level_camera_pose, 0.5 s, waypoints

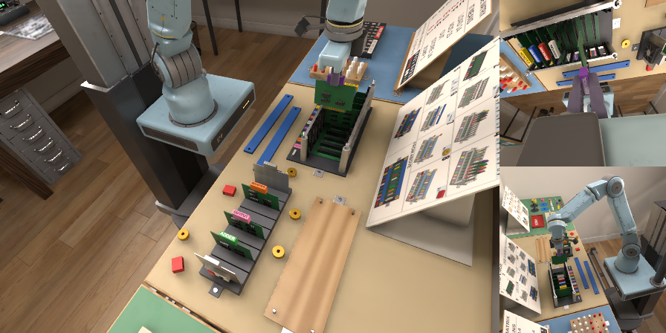R 148 353 537, 0 100 0, -47 0 -88, 9. Base. Camera 567, -9 76 65, 99 11 0
R537588384500600500453500412009 B500500500

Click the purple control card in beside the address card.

R545592393501600501453501412000
